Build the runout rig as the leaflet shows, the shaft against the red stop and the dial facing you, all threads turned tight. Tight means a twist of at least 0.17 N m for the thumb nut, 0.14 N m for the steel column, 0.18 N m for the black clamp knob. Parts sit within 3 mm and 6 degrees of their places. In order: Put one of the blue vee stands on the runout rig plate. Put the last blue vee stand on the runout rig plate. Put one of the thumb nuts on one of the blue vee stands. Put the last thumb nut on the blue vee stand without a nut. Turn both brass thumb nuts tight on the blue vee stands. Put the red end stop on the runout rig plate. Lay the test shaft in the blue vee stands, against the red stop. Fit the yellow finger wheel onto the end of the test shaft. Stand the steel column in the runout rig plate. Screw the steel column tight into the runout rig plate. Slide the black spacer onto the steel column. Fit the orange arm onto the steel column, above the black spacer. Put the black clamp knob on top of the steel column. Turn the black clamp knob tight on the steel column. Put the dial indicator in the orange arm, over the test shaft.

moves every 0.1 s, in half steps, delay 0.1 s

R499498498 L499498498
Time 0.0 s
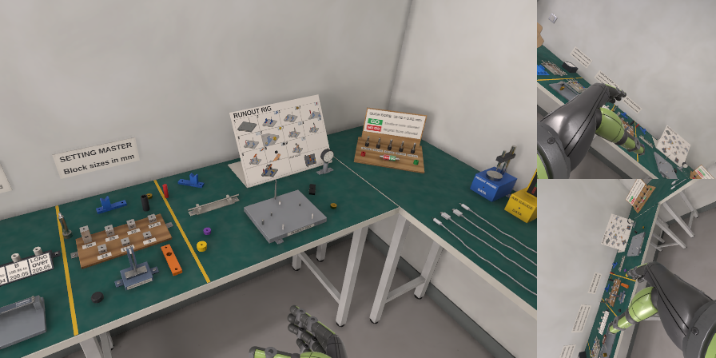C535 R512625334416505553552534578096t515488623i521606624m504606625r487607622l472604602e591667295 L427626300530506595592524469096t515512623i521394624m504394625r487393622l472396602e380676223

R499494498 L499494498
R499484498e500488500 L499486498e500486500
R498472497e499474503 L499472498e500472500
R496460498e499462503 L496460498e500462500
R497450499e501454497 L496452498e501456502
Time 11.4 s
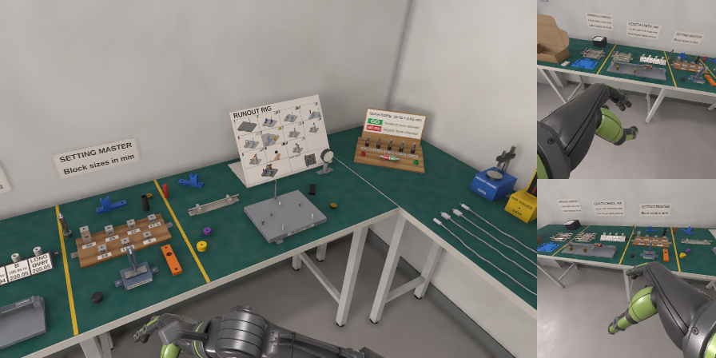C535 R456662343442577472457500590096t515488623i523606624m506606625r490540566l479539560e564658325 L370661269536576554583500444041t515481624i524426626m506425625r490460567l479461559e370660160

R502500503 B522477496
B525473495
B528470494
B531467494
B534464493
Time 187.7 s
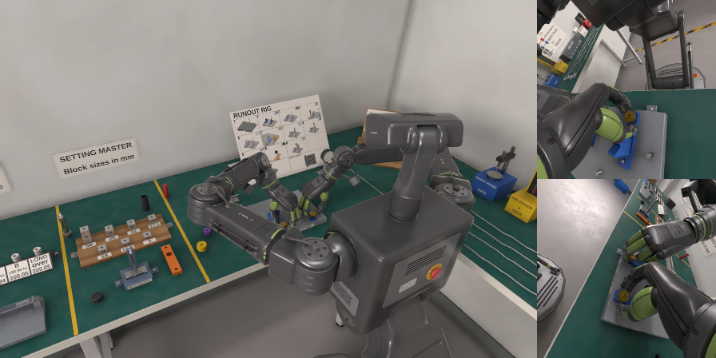C535 R548708505499600500407499463031t514524625i524570625m506569625r490540562l478539556e644653521 L520708490500600499408501540030t515476624i524431626m506431625r490460562l478461556e469649438

R501498497502454499500r500500502 L501498497501454502500
R501498497502430499500r500500502l500500502 L501498497500430500500r500499502e466488446
R499498498500422500500r500500502e442514507 L498498497502420499500
R499498498500418500500r500500502 L499498496502420499500m501499501
R500496500501418502500l501500501 L501496497500420500500
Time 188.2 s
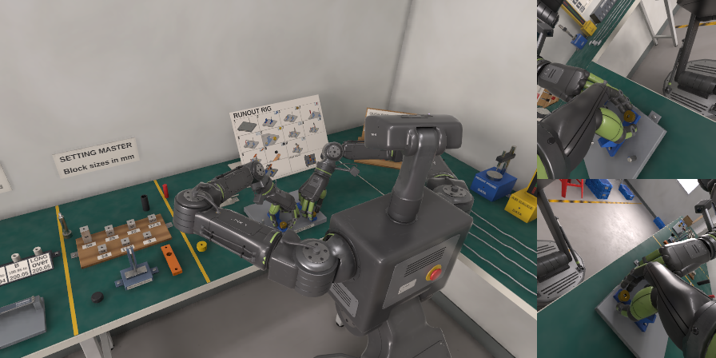C535 R548708505500600500440500420030t515525625i524570625m507569625r490540565l478539558e636657522 L520708490500600500401500485030t515476624i524431626m506431625r490460565l479461559e462646427

R502502499500422500500r500500501 L501500497500422500500r500500501
R502498499500432500500e433498497 L502496499502430499500e498450475
R502498499500440500500 L503498498500438500500e510434493
R503498501502450499500 L503498498500450500500
R502500499502472499500 L502498499500474500500e512464504
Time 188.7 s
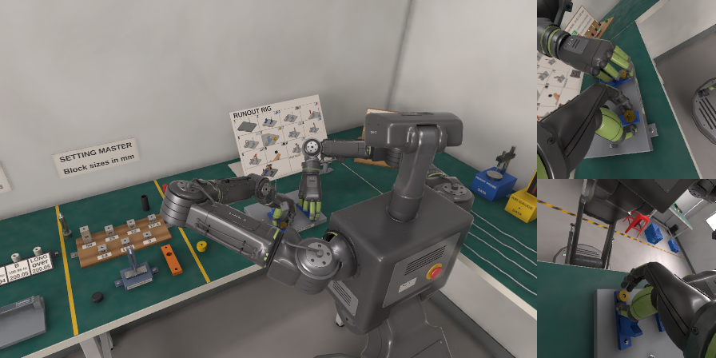C535 R548708505500600499502499400030t515525625i524570625m507569625r490540566l479539559e618657522 L520709490500600500431500428031t515476624i524431626m507430626r490460566l479461559e460633418

L502498499500492500500
hold
hold
Rt500506500i500495500m500495500 Lt500496500i500506500m500506500
hold
Ri500495500m500495500 Li500506500m500506500
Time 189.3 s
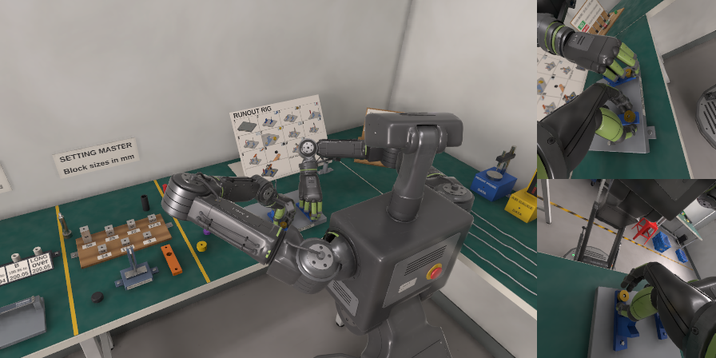C535 R548708505500600500509500400028t515525625i524569625m507569625r490540566l479539559e614657522 L520708490500600500436500423029t515476624i524432626m507431626r490460566l479461559e461628419

Rt500505500i500495500m500495500 Lt500496501i500504500m500505500
Rt501505498i500498499m500498499 Lt500497500i500501499
Rt502518494i499493498m499493497r500500498l500500498 Lt500496500m500501499
R502498499t503529488i498488495m499487494r500500497 Lt500492498i499506499m499505498r500500499
Rt503529488i498487496m499487494l501500497 Lt501481494i498513497m499511495r500500497l500499498
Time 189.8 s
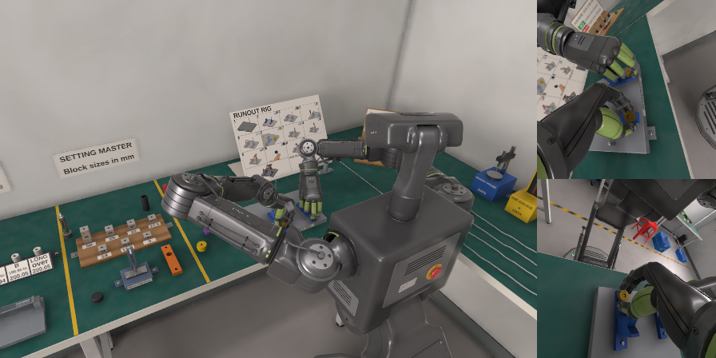C535 R548708505500600500509500400017t515531624i524563625m506564625r490540566l479539559e614657522 L520708490500600500436500423020t515471625i524436625m507437626r490460566l479461559e461628419

Rt502522492i498489497m500489496r500500497 Lt503472489i497518495m499516493l501500497
Rr500500497l501501498 Lt503474490i497516494m499514494r500500497
Ri498490497m500490496l500500498 Lt503477491i497514495m499511495r500500497l501499497
Rt502520493i498491497m500491496r500500497l500500498 Lt503481493i497512496m500509496r500500497l501500497
R502496499500504500500t501518494i499492497m500492496l500500498 L502498499500504500500t503484495i498510497m500507497r500500497
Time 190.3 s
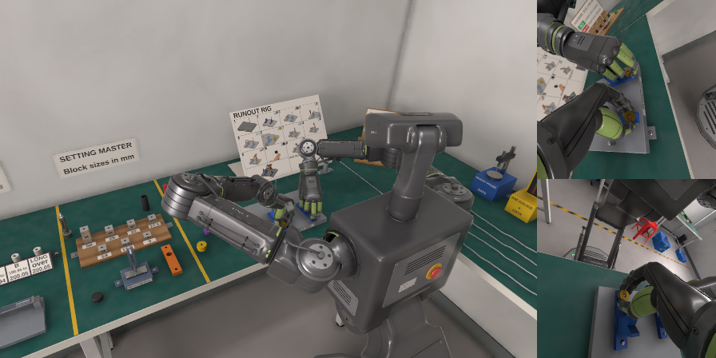C535 R548708505500600500509500400015t515532624i524562625m506563625r490540561l479540555e614657522 L520708490500600500436500423015t514469624i525438626m505440625r490460562l479461556e461628419

R503496498500518500500t501517494r500501497l500501498 L502496499500518500500t503486496i498509497m500506498r500500497l500500498
R503496498500532500500t501516495i499493498m500492497l500501498 L502496499500530500500t502487496m500505498l500500498
R501496497500536500500t502517495l500501498 L503496501500536500500t501489497i498508497r500499498l500499498
R501496497501536502500r499501498 L502496499500538500500m500504498
R501496497501536502500t505519494i498493498m499490496l500501499 L502496499500536500500t499488496i498509497r499499498l500499499
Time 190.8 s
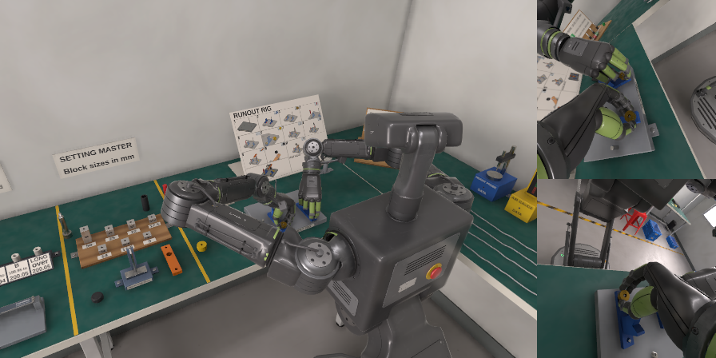C535 R548708505501600500489500401016t513532624i524562625m507564625r490541558l479541552e620658522 L520708490500600500422500437016t517470624i524438626m506440625r491460558l479460553e460635419

R501496497500536500500t506520493i498492497m499489495e533492502 L502496499500536500500t498485496m500505498r499499499
R499496498500538500500t508521492r500502499 L502496499502538499500t497483495i499511497m500506498l500499499e505522518
R499496498500538500500t509520493 L501496497502538499500t497481493i499512496m500506497r500498499l500499499
R499496498501536502500t511520493i498494498 L501496497500536500500t496482494
R501496497501536502500t512520493i498492497 L503496498500536500500t495484495i498511497m501505498
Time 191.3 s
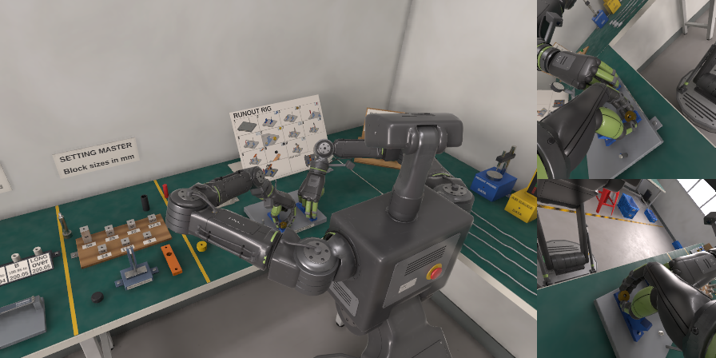C535 R548708505501600500459500409015t509532624i524561625m507564625r490542556l478542551e629657523 L520708490501600500407501464015t519470624i524438626m506441625r490459557l479459551e460643422

R502496496500538500500t511521492i498490496 L503496498501538502500t494485495m501504498r500499499
R504496495500538500500 L501496497501538502500t492486496i498510497
R504496495500536500500t513523491 L502496496500538500500t494488496i498509497m500503499e517508532
R502496496500532500500t513524491i498489497m499490496 L501496494500532500500t497490497i498509497m500502499
R501496497500518500500t512527490i497488496m499487495 L501498494500518500500t499491497i498508497m500500499
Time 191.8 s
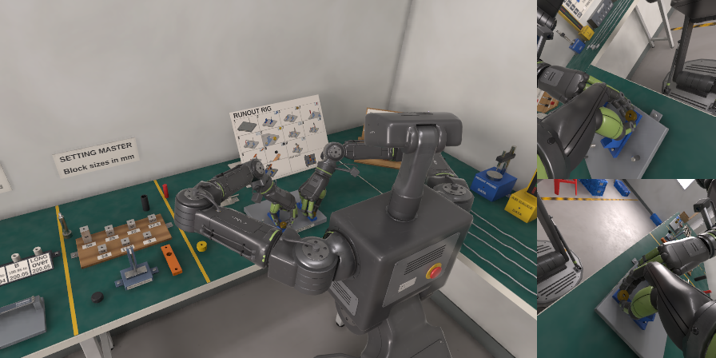C535 R548708505500600500428500431015t511532623i524562624m507563624r490543556l478542551e637656522 L520708491501600500400501502015t514469624i525437626m506441625r490457556l478459551e463646429

Ri497487496 Lt502493498
Rt512525490 Lt502492498i499509497
Rt512523491i497488496m499489495 L499498496t503488497i498510497m500503500
Rt512520493i498490496m499491496 Lt502491498i499507498m500502500
Rt513518494m500492497 Lt500498500i499502500m500501500
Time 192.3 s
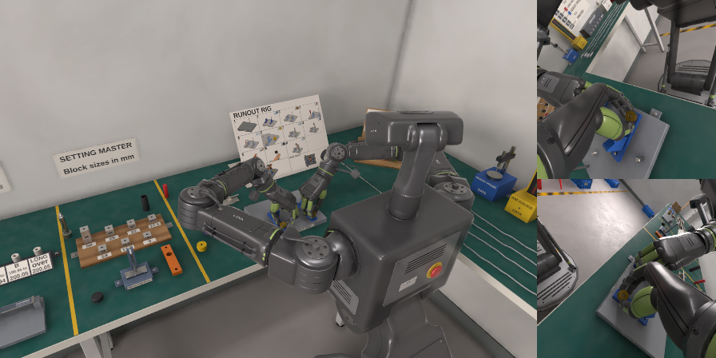C535 R548708506500600500423500436015t512533624i524563625m506562625r490543556l478542551e639655522 L520708491501600500400501510015t512469624i524438626m506441624r490457556l478459551e464647431

Ri498490497m500494497 Lt500502500i500498500m500498499
Lt500504500i500496500m500496500
Rt510519493m500493497 Lt500506500i500493500m500492500r500500501l500500501
Rt510520493i498488496 Lt502506500i500494499m500491500r500502504l500501503
Lt502503500i500497499m500494500r500501504l501503504
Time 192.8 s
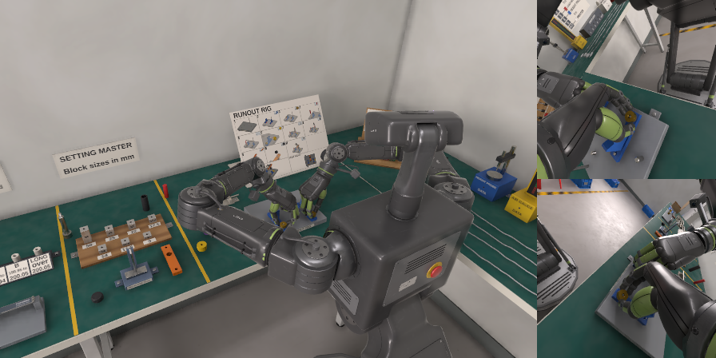C535 R548708506500600500423500436015t514532624i524563625m506561624r490543556l478542551e639655522 L520708490501600500400501510026t512474624i524432626m506435625r490457556l478459551e464647431

Lt502501500r500502507l501502505
R503498493 Ll500501503
L501498497500494500500r500500504l500500502
L501498497500482500500t501500500r500500502l500500502
L499500496501462502500r500500502
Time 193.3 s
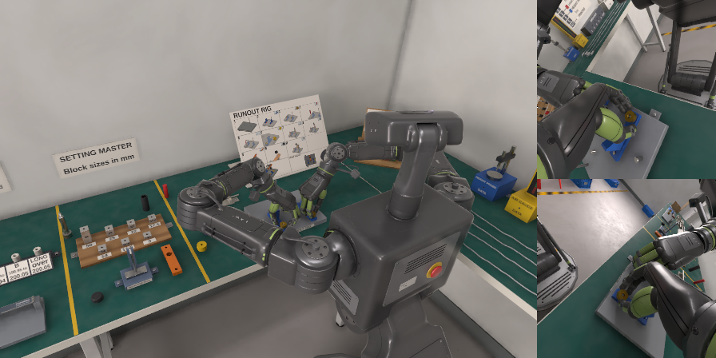C535 R548708506500600500423500437015t514532624i524563625m506561624r490543556l478542551e639655522 L520708490501600500400501508031t514476624i524430625m506431625r490460564l478461556e464647430

L499500496501446502500l500500502e482478462
L502498496500440500500
L502496496499446498500l500500502
L501496497500470500500
L501498497500490500500
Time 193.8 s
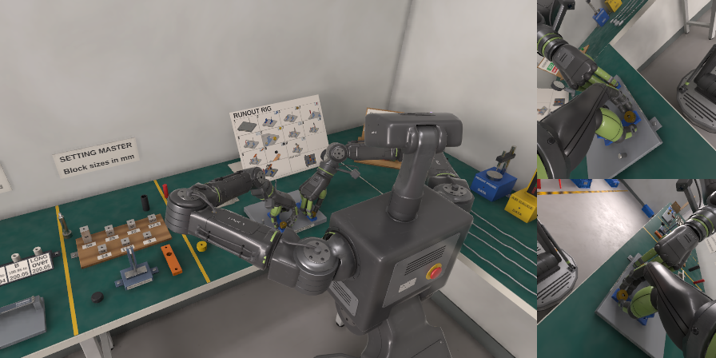C535 R548708506500600500423500437015t514532624i524563625m506561624r490543556l478542551e639655522 L520708490500600500408500460031t515476624i524430625m506431625r490460566l478461559e460642422

hold
hold
Rt511520493 Lt500493500i500507500m500504500
Lt500491500i500509500
Lt500496500i500504500
Lt500502500i500504500m500504500
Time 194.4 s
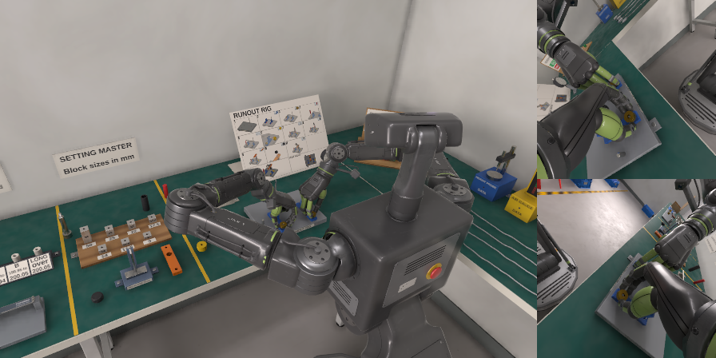C535 R548708506500600500423500437015t514532624i524563625m506561624r490543556l478542551e639655522 L520708490500600500409500459022t515472624i524436625m506434625r490460566l478461560e459641421

Lt500502500i500499500
Lm500504501
Lt501493499i499503499m500501500l501500499
Lt502481494i498510497m500506497r500500498l501500498
Lt503470489i498515495m500511494r500500497l501500497
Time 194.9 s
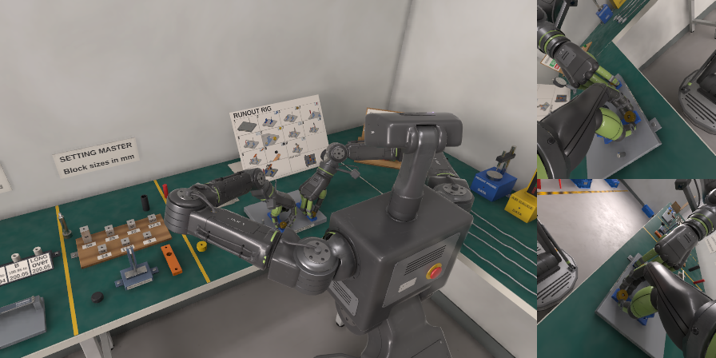C535 R548708506500600500423500437015t514532624i524563625m506561624r490543556l478542551e639655522 L520708490500600500409500459020t515472624i524436625m506438625r490460566l478461560e459641421

Lt502477492i498512496m500509496
Lt502477492i498513496m500510496r500500497l501500497
Lt502474490i498515495m499511495r500500497
L502496499500506500500t503471487i498517494m499512494l501500498
L502496499500520500500t503470487r500500497l500500498
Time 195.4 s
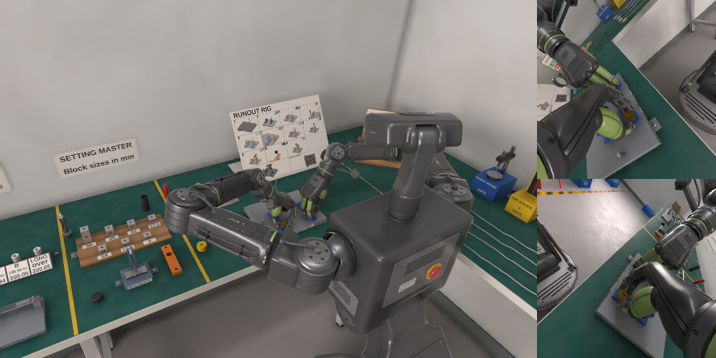C535 R548708506500600500423500437015t514532624i524563625m506561624r490543556l478542551e639655522 L520708490500600500409500459016t516469624i524438625m506439624r491460561l479461556e459641421

L502496499500532500500t502472488i497515494m500511495l500500498
Rt512520493i497487496m500494498 L503496498502536499500t501474490i496515495m500510496r499499497l500500498
L503496498503536501500t500476491i496514495m500509496l500499498e511508524
L503496498501536502500t500478492i497513496m500507497
L502496496500538500500t499481493m500506497r500499499
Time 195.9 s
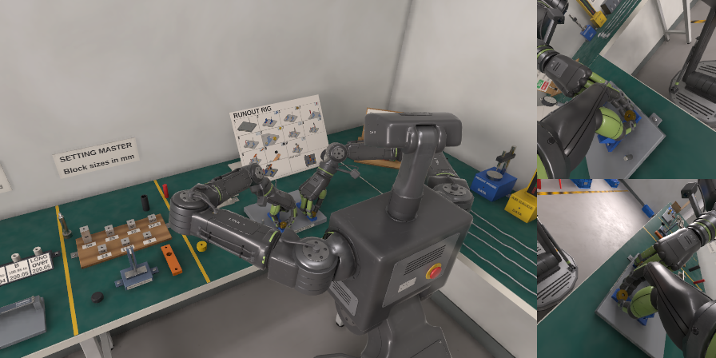C535 R547708506500600500423500436015t514532624i523563625m506561624r490543556l478542551e639655522 L520708490500600500401501484014t517468624i524438625m505440624r490459558l479461553e461645425

L502496496500538500500t498483494i497512496m501504498r500499499l500499499
Rt510518494i498488496m500495498 L504496495500538500500t497484495i497512496
L502496496500536500500r500499499l500499499
Rm500496498 L502496496500536500500t496483494r500499499l500499499e520500530
Ri498489496 L501496494500538500500t495482494
